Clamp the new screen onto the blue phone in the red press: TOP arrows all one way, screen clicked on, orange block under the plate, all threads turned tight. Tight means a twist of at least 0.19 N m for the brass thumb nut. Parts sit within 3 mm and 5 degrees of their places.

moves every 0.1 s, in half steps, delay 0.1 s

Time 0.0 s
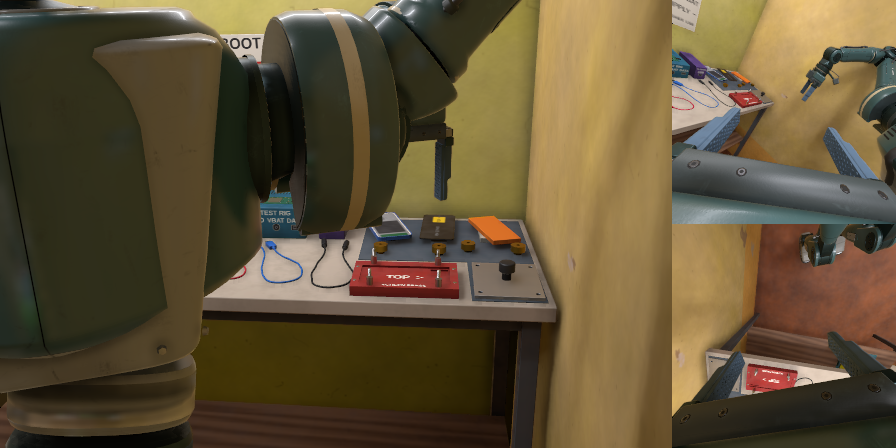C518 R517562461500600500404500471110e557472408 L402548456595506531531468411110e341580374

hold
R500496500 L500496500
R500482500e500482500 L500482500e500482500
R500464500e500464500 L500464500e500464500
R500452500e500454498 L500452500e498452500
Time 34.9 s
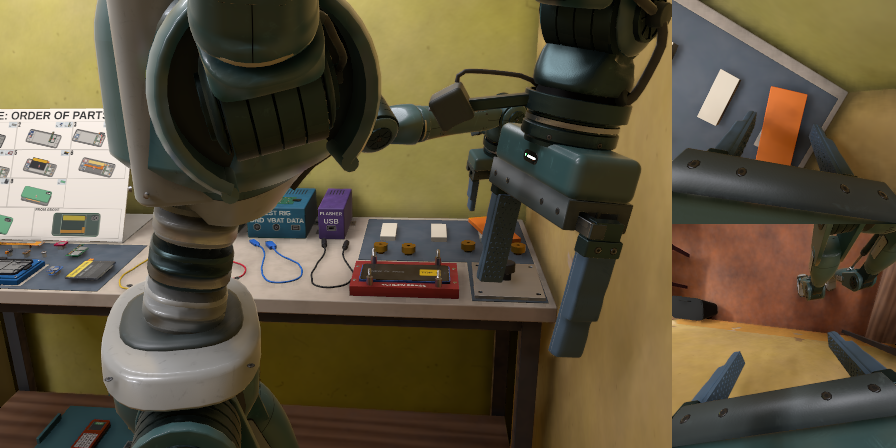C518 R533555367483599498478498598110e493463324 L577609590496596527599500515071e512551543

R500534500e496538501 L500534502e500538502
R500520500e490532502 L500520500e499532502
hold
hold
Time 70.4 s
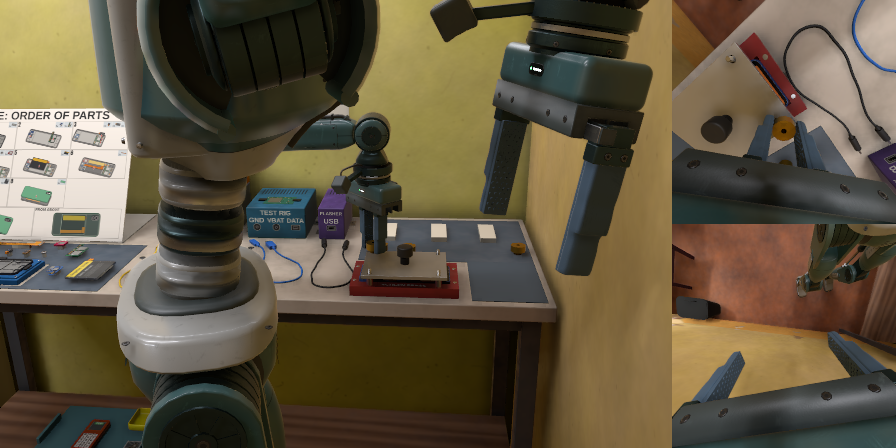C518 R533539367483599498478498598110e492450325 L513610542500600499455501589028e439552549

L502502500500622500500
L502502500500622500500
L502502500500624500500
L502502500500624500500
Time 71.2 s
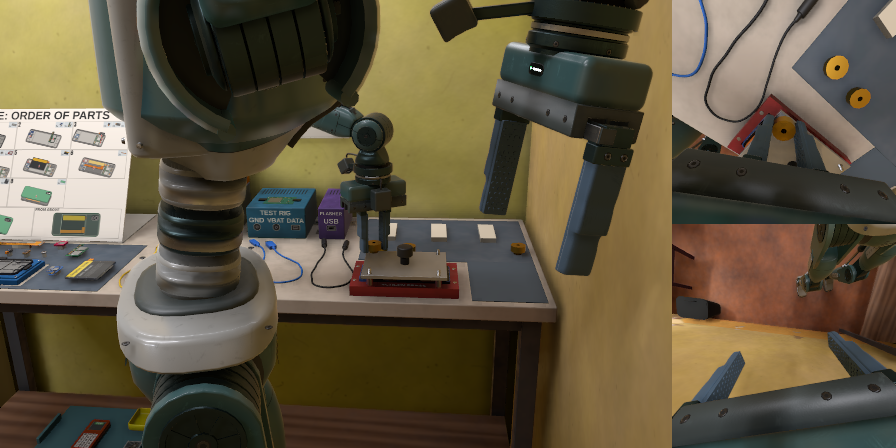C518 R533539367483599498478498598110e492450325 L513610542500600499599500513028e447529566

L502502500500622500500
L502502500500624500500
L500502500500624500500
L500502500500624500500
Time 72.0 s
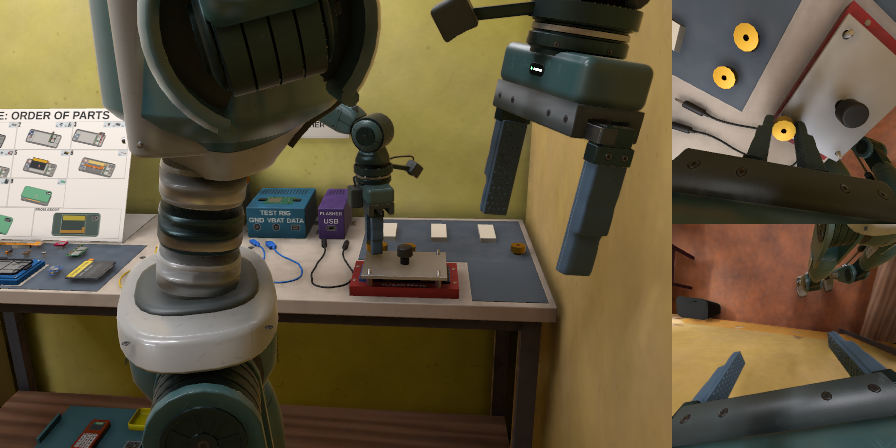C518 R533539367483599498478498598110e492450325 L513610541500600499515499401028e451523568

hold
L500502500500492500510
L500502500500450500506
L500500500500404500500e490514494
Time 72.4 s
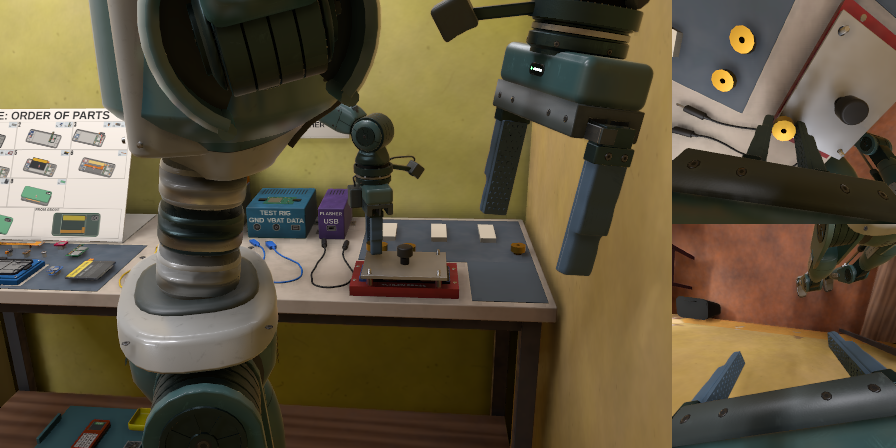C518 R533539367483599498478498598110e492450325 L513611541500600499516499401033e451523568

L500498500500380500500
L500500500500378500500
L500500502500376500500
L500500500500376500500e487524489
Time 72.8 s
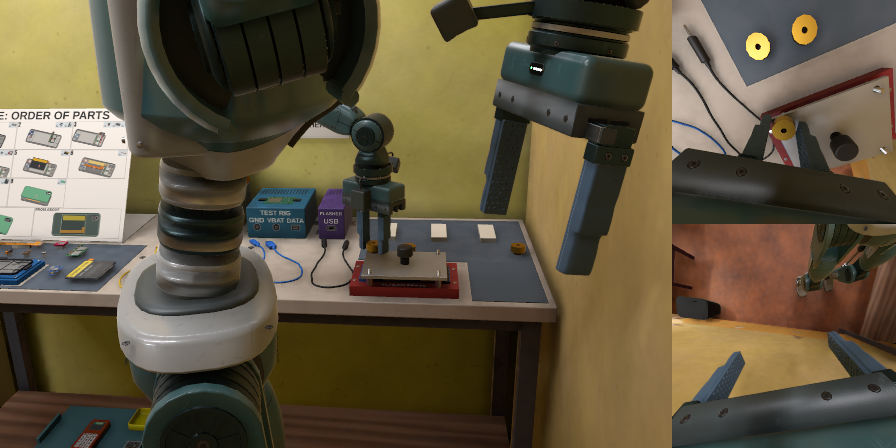C518 R533539367483599498478498598110e492450325 L513611541500600499586499450034e449526567

L500500500500376500500
L500500500500376500500
L500500500500376500500
L500500500500376500500e480540476
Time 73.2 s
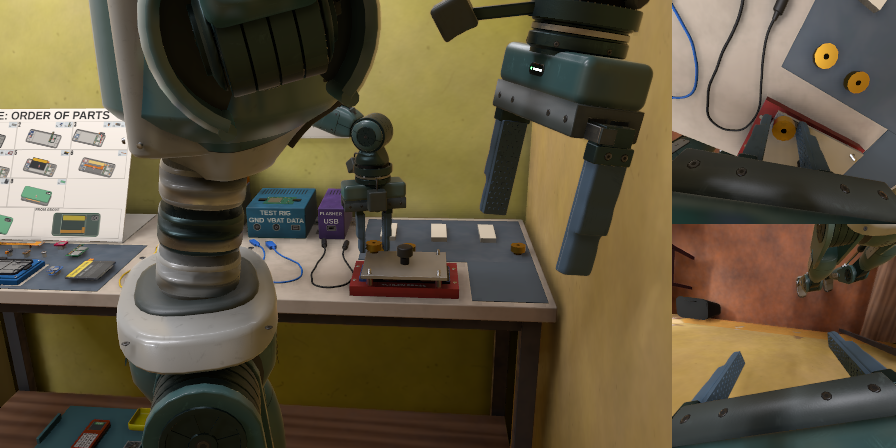C518 R533539367483599498478498598110e492450325 L513611542500600499597500525034e446530565

L500500500500374502500
L500500500500376502500
L500500500500378500500
L500502500500378500500e481556455
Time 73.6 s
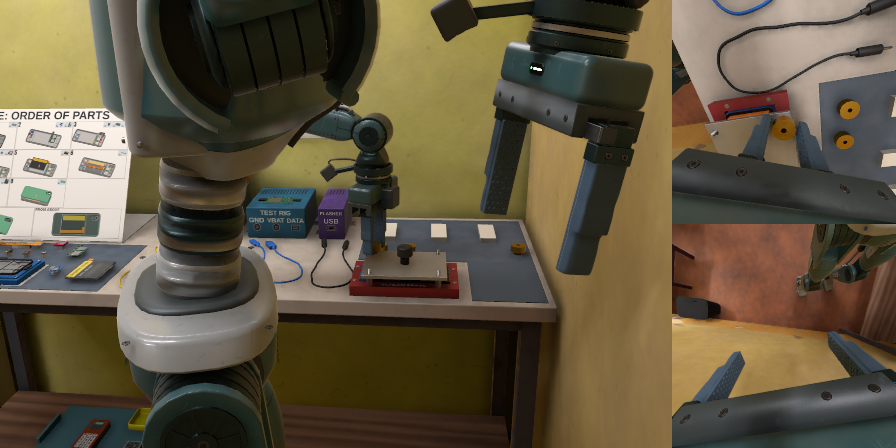C518 R533539367483599498478498598110e492450325 L513610542500600499540501592034e442539559

L500502500500378500500
L500500500500376500500
L500500500500376500500
L500500500500376500500
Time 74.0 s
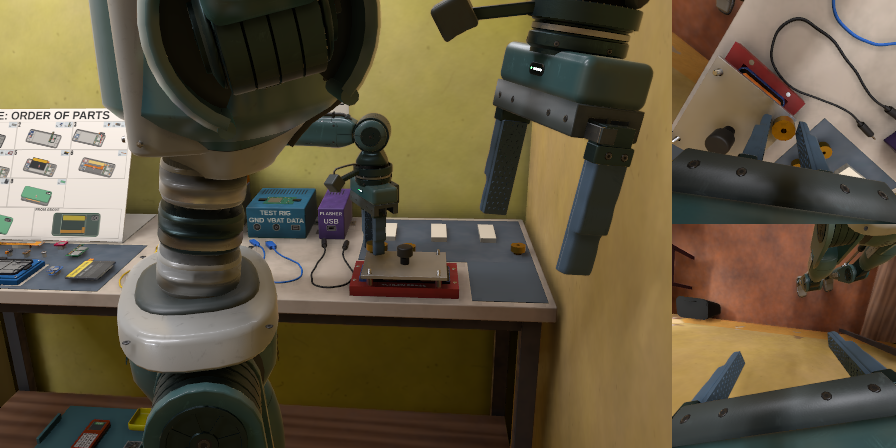C518 R533539367483599498478498598110e492450325 L513610542500600499454501589034e439551550

L502500500500376502500
L502500500500378502500
L502500500500376500500
L500500500500394500490
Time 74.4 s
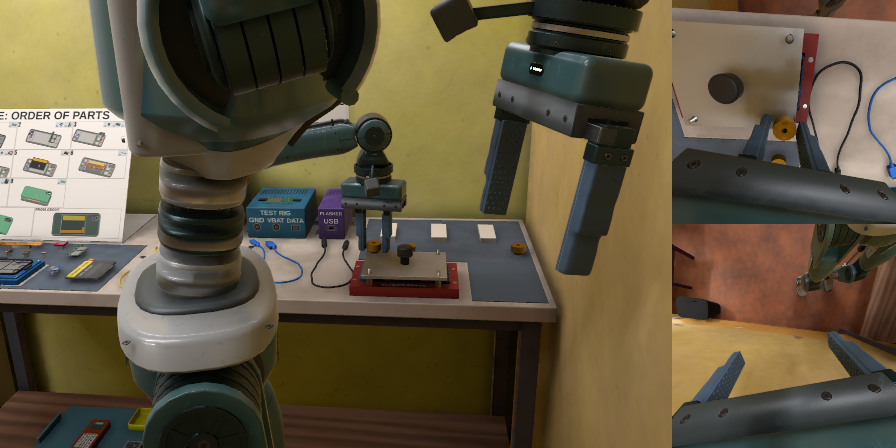C518 R533539367483599498478498598110e492450325 L513610542500600499402500519034e439563536

L500500498502474500500
L500500500502566500500
L499500502500616500500
L498502500498624500500
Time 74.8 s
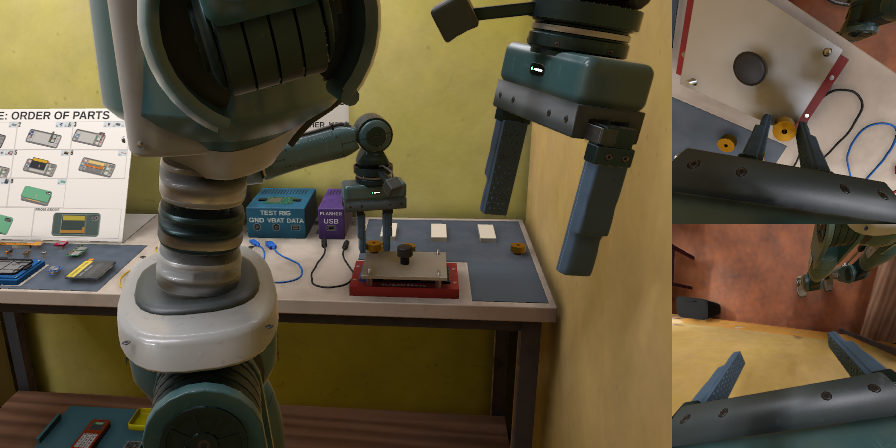C518 R533539367483599498478498598110e492450325 L513610542501600500400501498034e440565532

L500500498500624500500
L500500500500624500500
L500500500500622500500
L500500500500622500500
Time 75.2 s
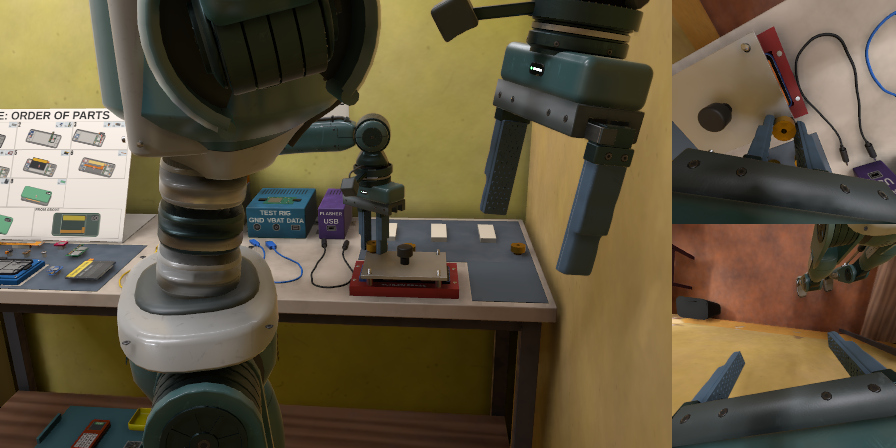C518 R533539367483599498478498598110e492450325 L513611542500600499437501578027e439554547

L500500500500624500496
L500500500500622500500
L500500500500622500500
L500500500500622500500
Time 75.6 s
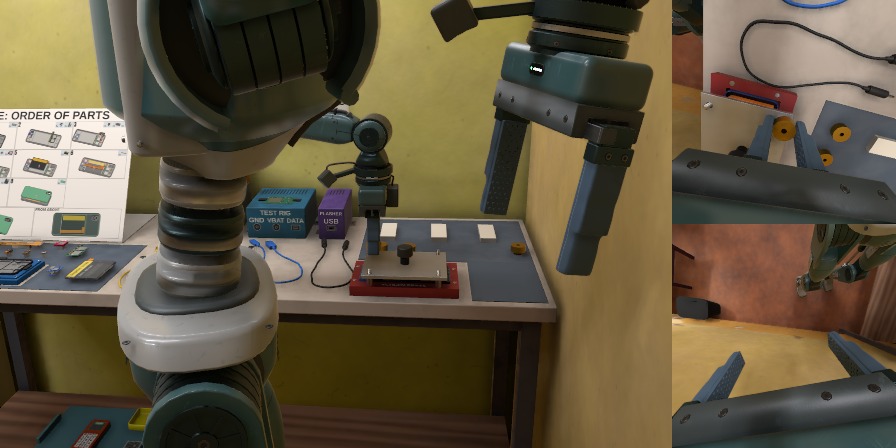C518 R533539367483599498478498598110e492450325 L513611542500600499521501598027e441541558

L500500500500622500500
L500500500500624500500
L500500500500624500500
L500500500500624500500e513476513
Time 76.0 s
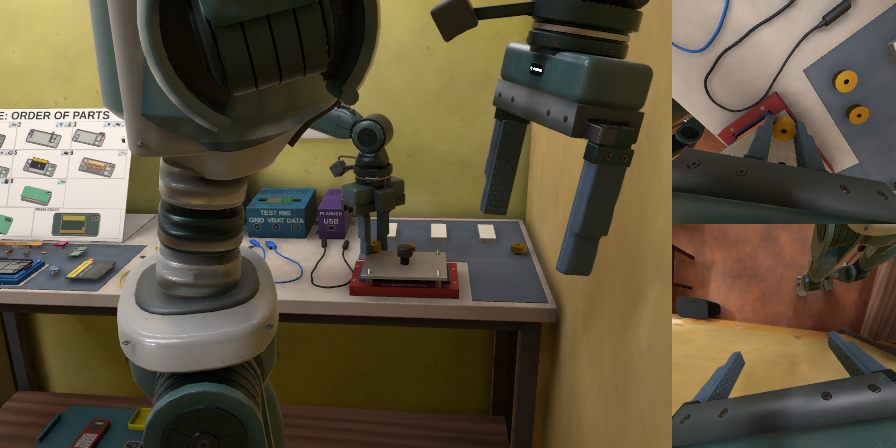C518 R533539367483599498478498598110e492450325 L513611542500600499589500546027e446531564

L500500500500622500500
L500500500500626500500
L500500500500624500500
L500500500500624500500
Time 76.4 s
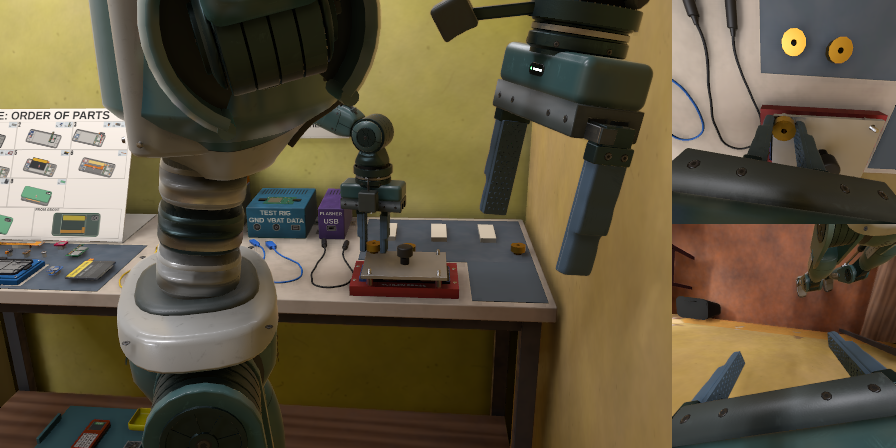C518 R533539367483599498478498598110e492450325 L513611541500600499586499449027e449525567

L500500500500622500500
L500500500500616500500
L500500500500574500500
hold
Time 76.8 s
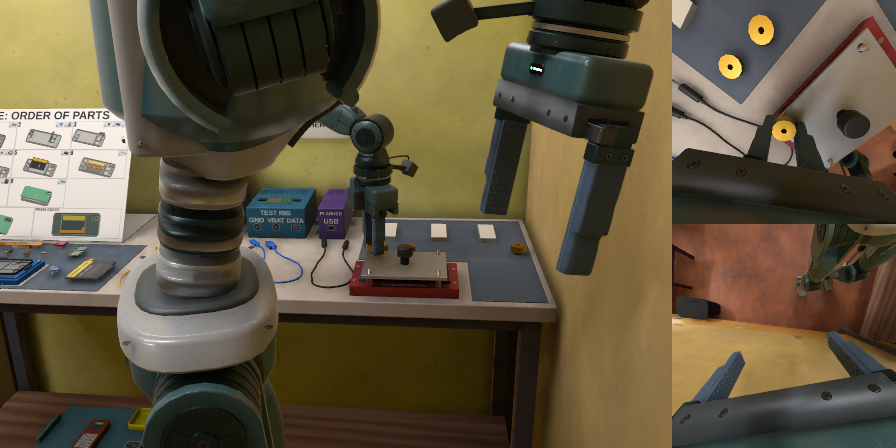C518 R533539367483599498478498598110e492450325 L513611541500600499520499402027e451523568

hold
L500500500500500500500
L500500500500492500510
L500500500500452500506
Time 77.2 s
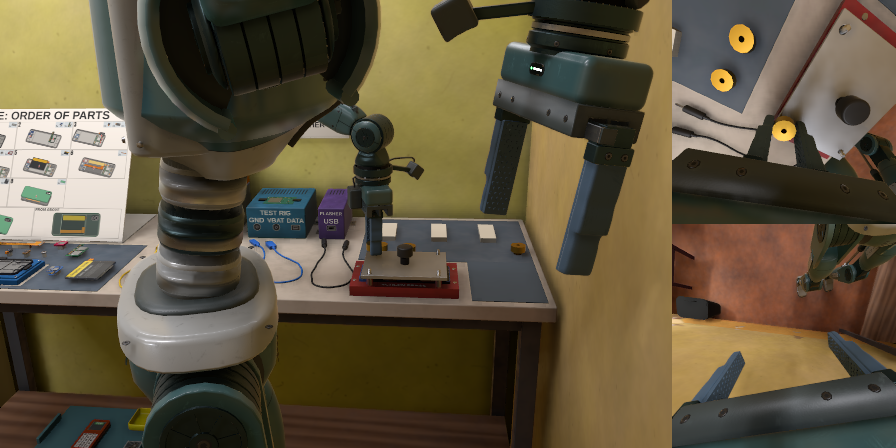C518 R533539367483599498478498598110e492450325 L513611541500600499515499401029e451523568

L500498500500406500500
L500500500500380500500e488518493
L500500500500376500500
L500500500500376500500
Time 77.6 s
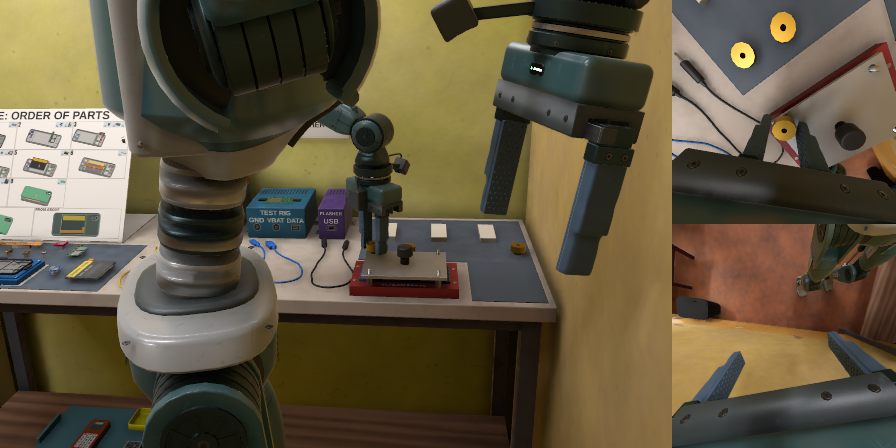C518 R533539367483599498478498598110e492450325 L513611541500600499565499424033e450524568

L502500500500378500500
L500500500500376500500
L500500502500376500500e484528485
L500500500500376500500
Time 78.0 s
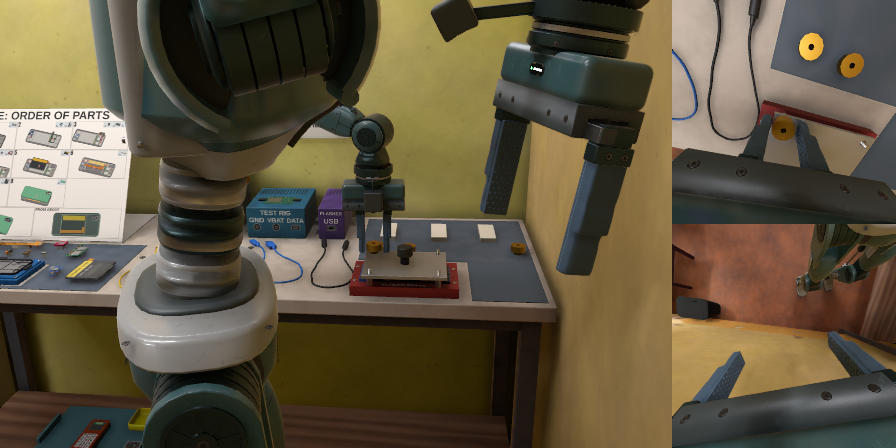C518 R533539367483599498478498598110e492450325 L513611542500600499600500504033e448528566

L500502500500376500500
L500500500500378500500e479542474
L500500500500376500500
L500500498500376500500
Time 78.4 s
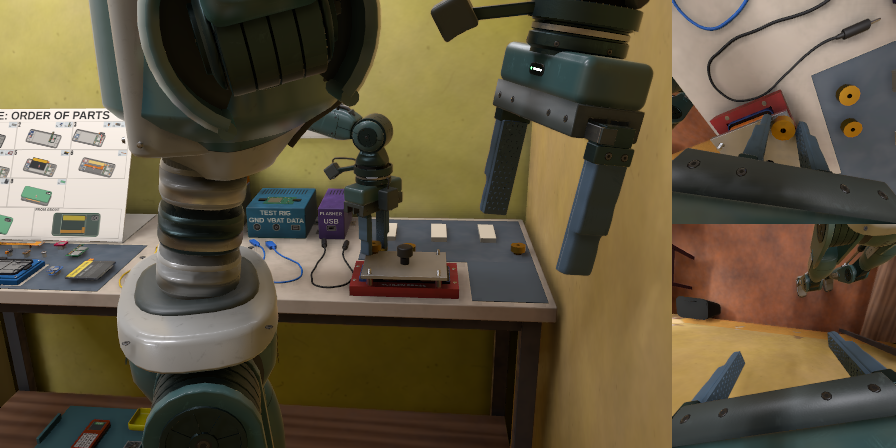C518 R533539367483599498478498598110e492450325 L513611542501600499560501580033e444536562

L500500500500376502500
L500500500500376502500
L500500500500378500500e487560447
L500500500500378500500
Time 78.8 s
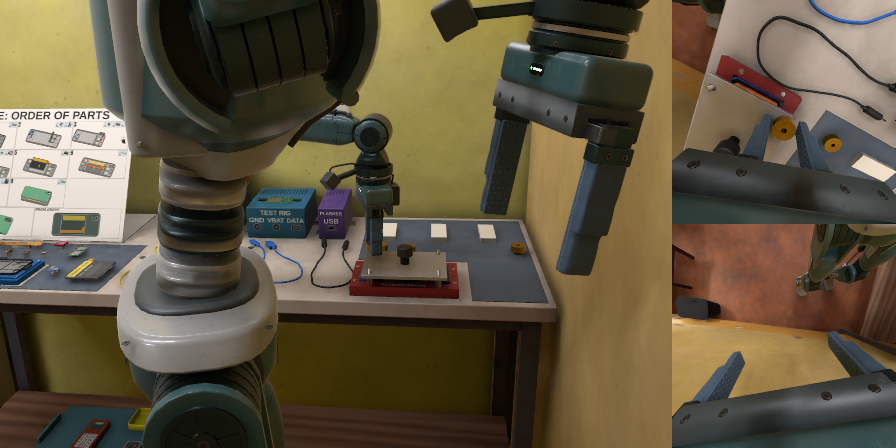C518 R533539367483599498478498598110e492450325 L513611542500600499464501593033e439550551

L500500500500376500500
L502500500500376500500
L500500500500376500500
L500500500500376500500
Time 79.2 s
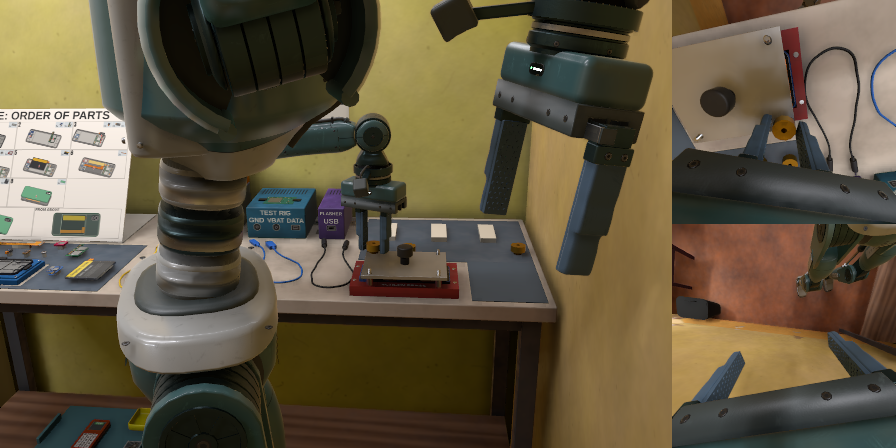C518 R533539367483599498478498598110e492450325 L513611542500600499409501541033e439559541

L500500500500394500490
L500500500502476500500
L500500500502566500500
L500502500500614500500
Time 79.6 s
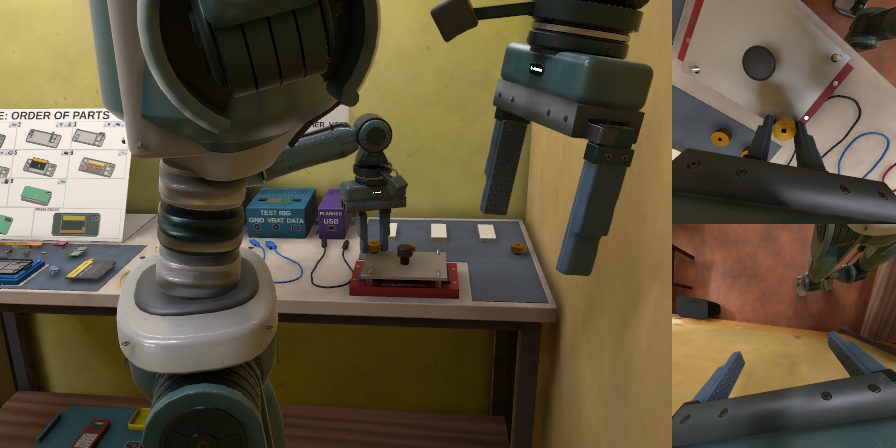C518 R533539367483599498478498598110e492450325 L513611542501600499402501480028e440567530

L500502500500624500500
L500502500502626500500
L500502500502624500500
L500502500500622500500
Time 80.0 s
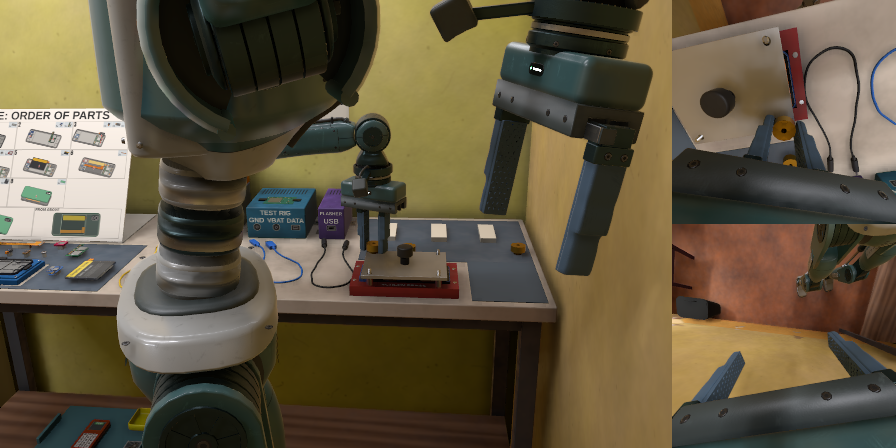C518 R533539367483599498478498598110e492450325 L513611542500600499421501561027e438556544

L500502500500624500500
L500502500500624500500
L500502500500624500500
L500502500500624500500
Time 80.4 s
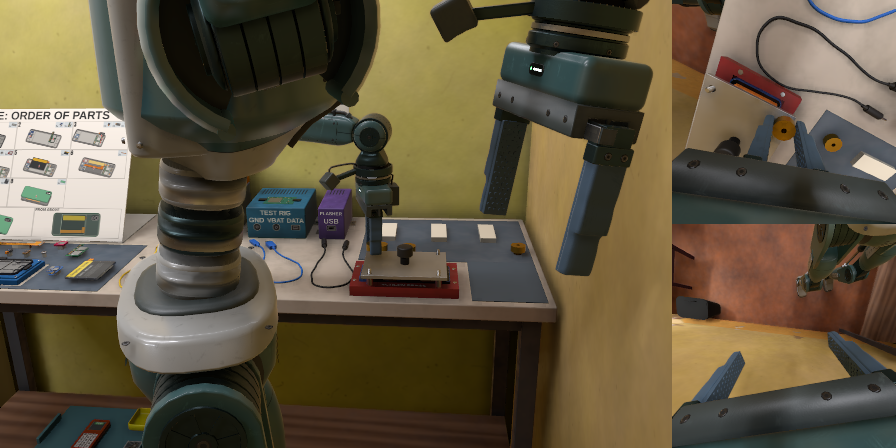C518 R533539367483599498478498598110e492450325 L513611542500600499509501600027e442541558

L500502500500626500500
L500502500500624500500
L500502500500624500500
L502502500500622500500
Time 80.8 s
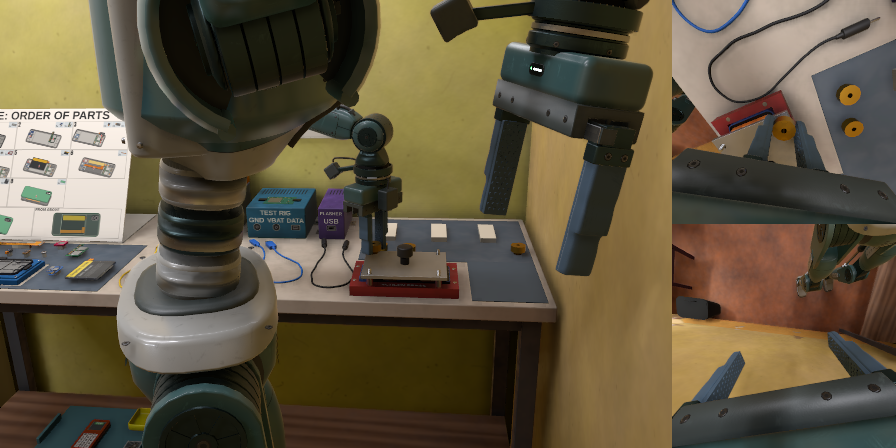C518 R533539367483599498478498598110e492450325 L513611542500600499577501564027e445533564

L502502500500624500500
L502502500500624500500
L500502500500624500500
L500502500500624500500
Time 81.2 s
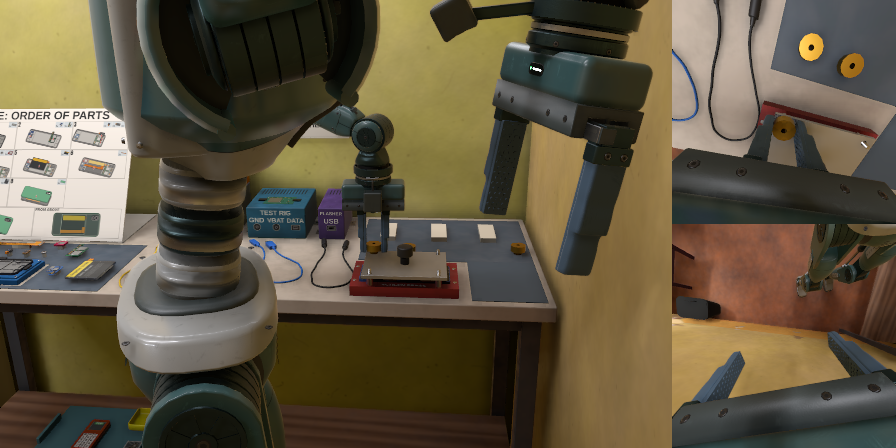C518 R533539367483599498478498598110e492450325 L513611541500600499598500481027e449527567

L500502500500624500500
L500502500500624500500
L500502500500616500500
L500502500500574500500
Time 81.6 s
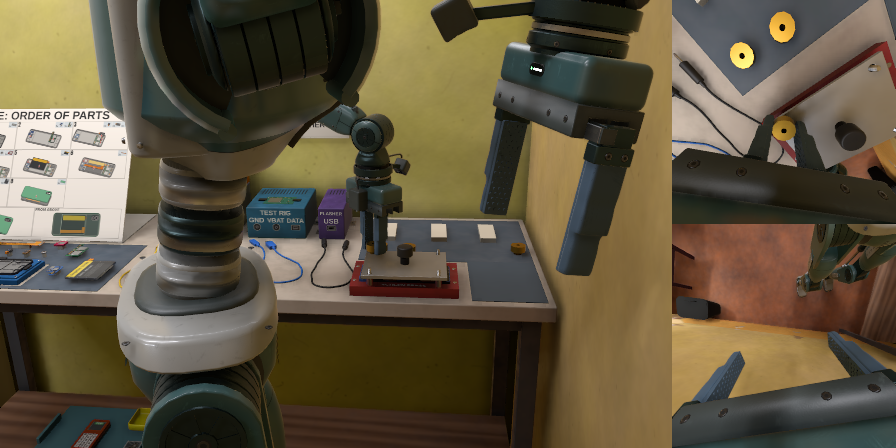C518 R533539367483599498478498598110e492450325 L513611541500600499537499407027e451523569

L500502500500530500500
hold
hold
L500500500500450500510e493510496
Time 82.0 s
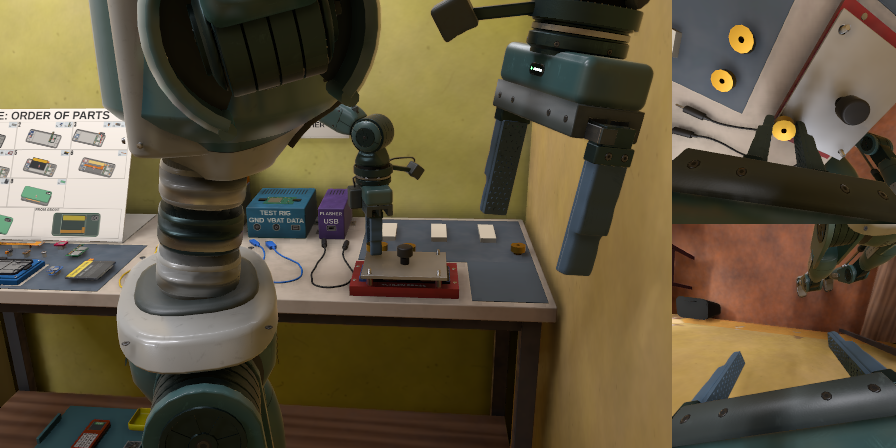C518 R533539367483599498478498598110e492450325 L513611541500600499515499401027e452522569

L500500500500400500506
L500500500500378500500
L502500500500376498500
L502500500500376500500
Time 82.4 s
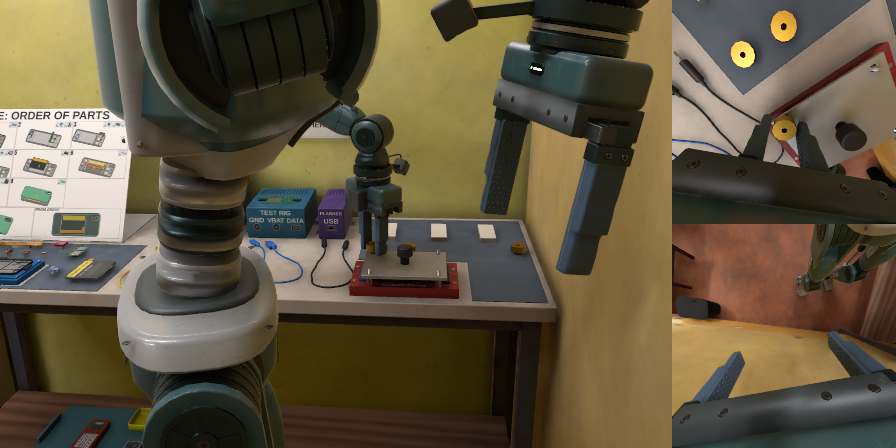C518 R533539367483599498478498598110e492450325 L513611541500600499565499424033e450524568

L502500500500374500500e487526489
L500500500500376500500
L498500500500376500500
L500500502500376500500
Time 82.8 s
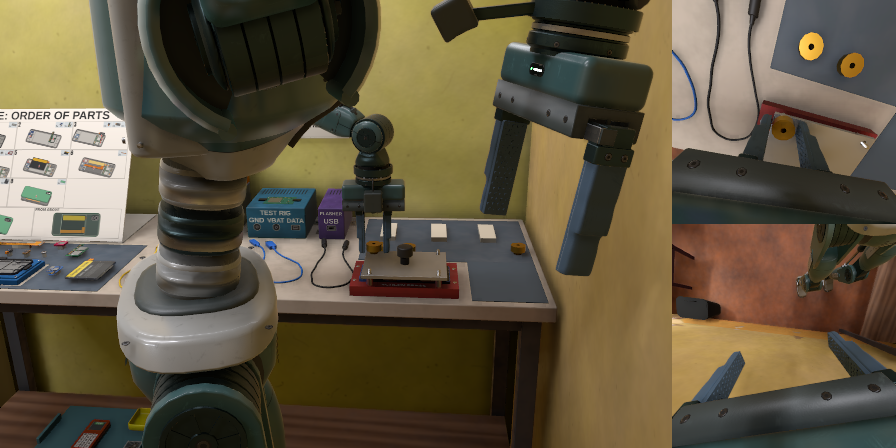C518 R533539367483599498478498598110e492450325 L513611541500600499600500503033e448528566

L500502500500378500500e482538478
L500500500500378500500
L500500500500376502500
L500500500500376502500
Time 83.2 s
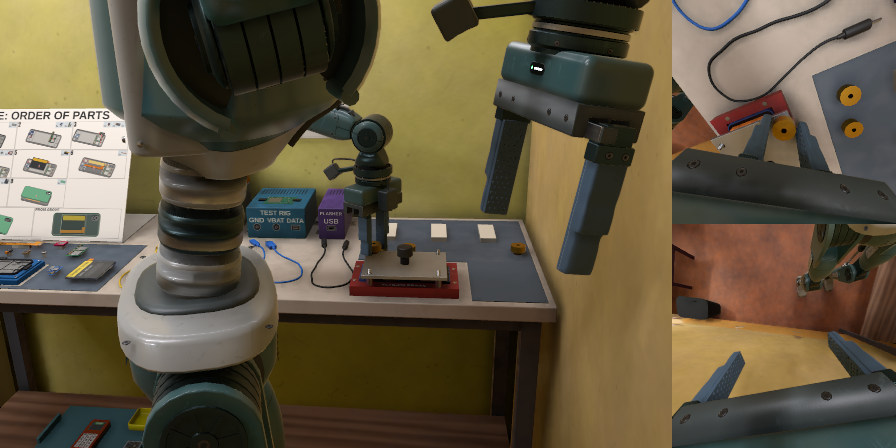C518 R533539367483599498478498598110e492450325 L513611542501600499560501580033e444535562

L500500500500376500500e480554460
L500500500500376500500
L500500498500378500500
L500500500500378500500
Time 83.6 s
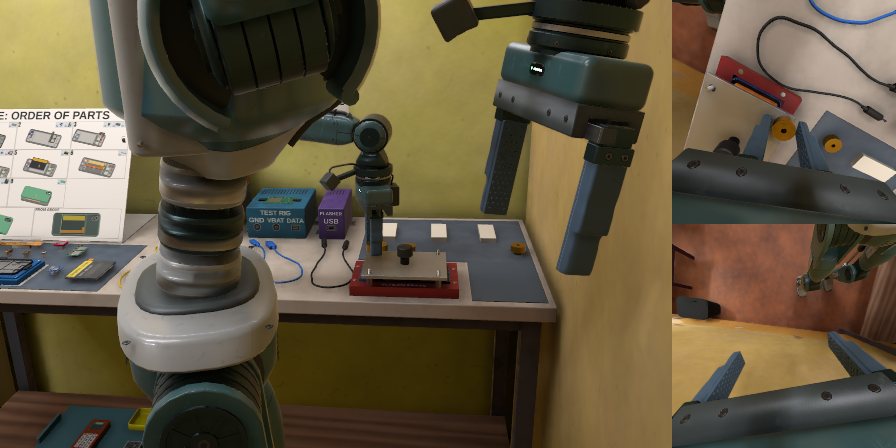C518 R533539367483599498478498598110e492450325 L513611542500600499475501597033e440546554

L500500500500378500500
L500502500500376500500
L502500500500376500500
L502500500500376500500
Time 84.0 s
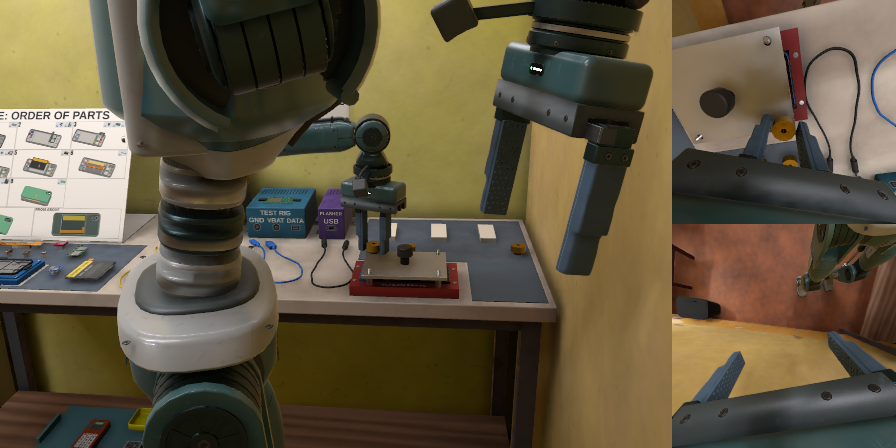C518 R533539367483599498478498598110e492450325 L513611542501600499405501530033e439561538

L500500500500394502488
L500500500500476502500
L500500500502566500500
L500500500502616500500
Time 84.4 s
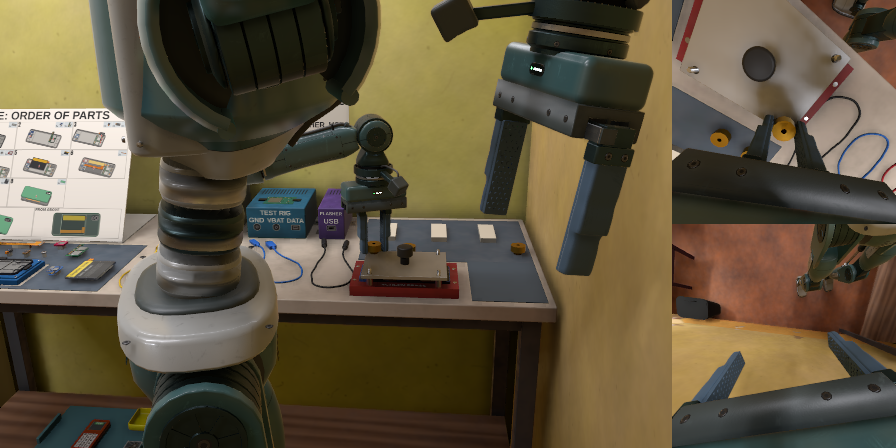C518 R533539367483599498478498598110e492450325 L513611542500600499402500480028e440566531

L500500502500626500500
L500500502500626498493
L500500502500626498504
L502502501500624498500
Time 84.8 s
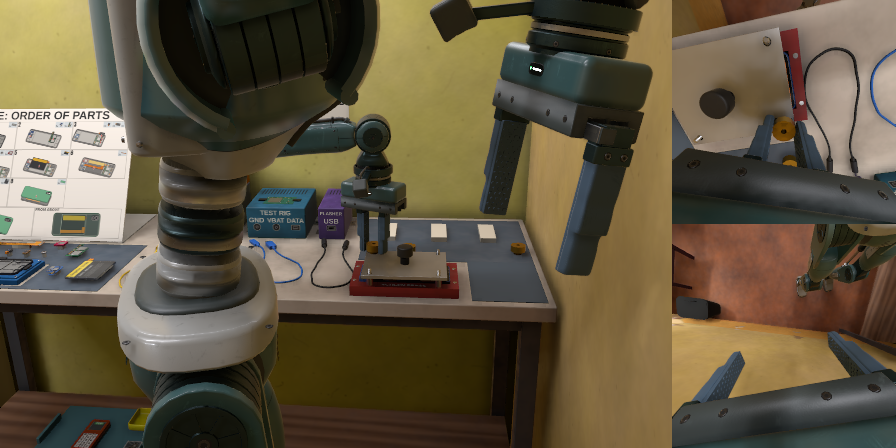C518 R533539367483599498478498598110e492450325 L513611542500600499420501561028e439555545

L502502500500626498500
L502502500500626498500
L502502500500626498500
L502502500500624498500
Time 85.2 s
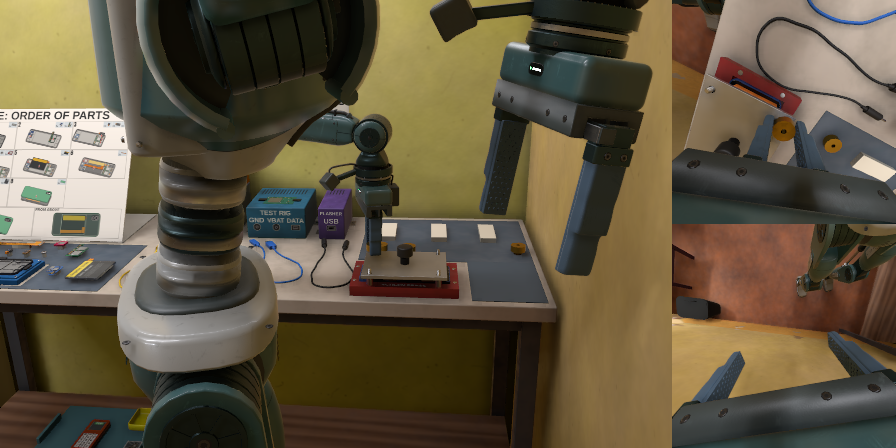C518 R533539367483599498478498598110e492450325 L513611542500600499497501600028e441543557

L502500500500624498500
L502500500500626500500
L502500500500624500500
L502500500500622500500
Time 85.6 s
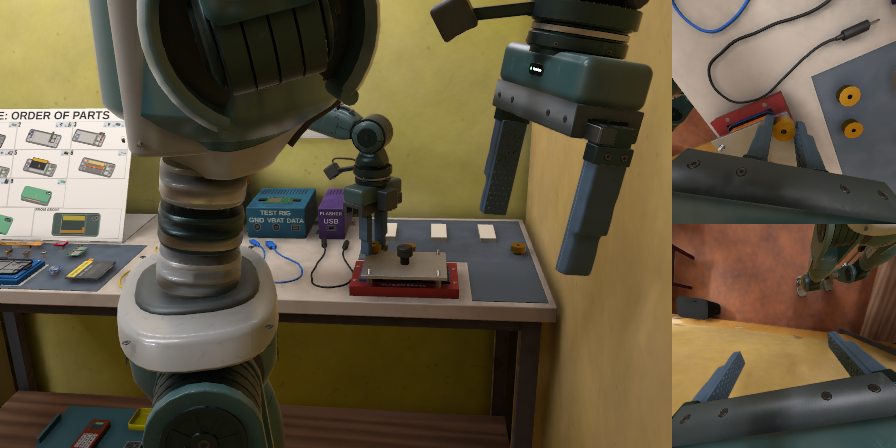C518 R533539367483599498478498598110e492450325 L513611542500600499577500564028e445532564

L501500498500624500500
L501500498500624500500
L501500498500628500500e508488506
L500500500500628500500
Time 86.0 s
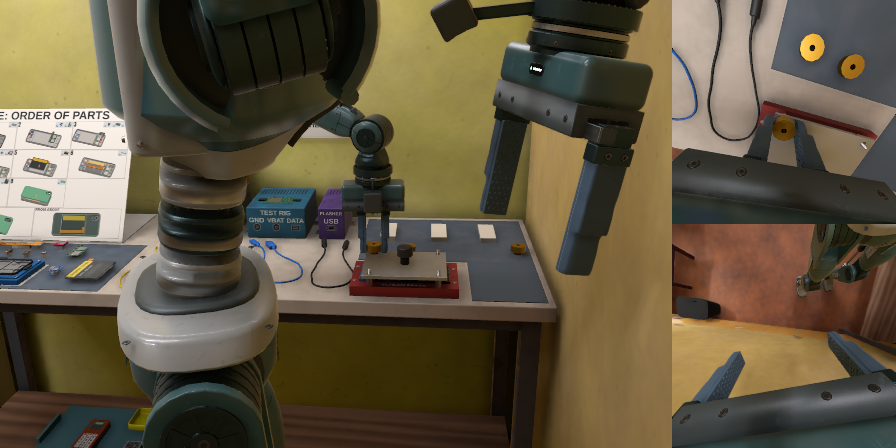C518 R533539367483599498478498598110e492450325 L513611541500600499598500482027e449526567

L500500500500630500500
L502500501500628500500
L502500500500622500500
L502500500500580500500
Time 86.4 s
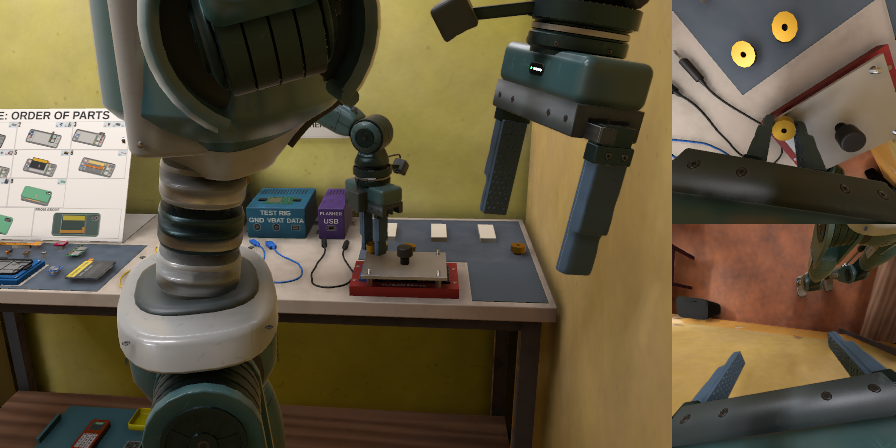C518 R533539367483599498478498598110e492450325 L513611541500600499539499408028e451523568

L502500500500534500500
hold
hold
L500500500500504500510
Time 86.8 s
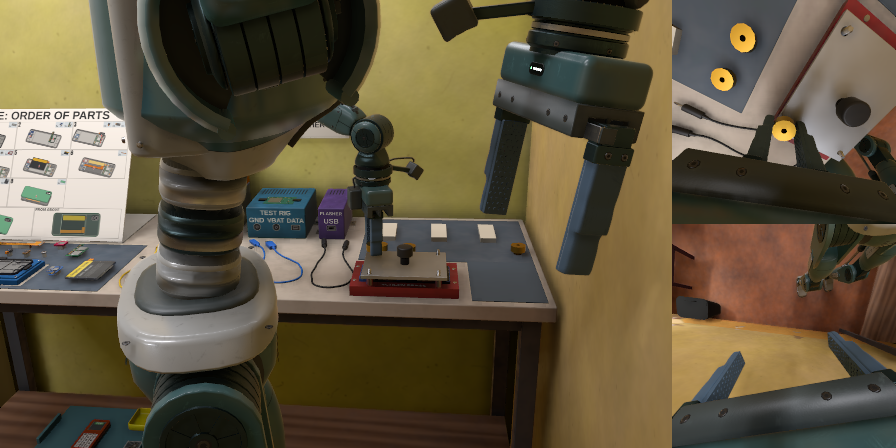C518 R533539367483599498478498598110e492450325 L513611541500600499517499401027e451523568

L500500500500504500509
L500500500
hold
hold
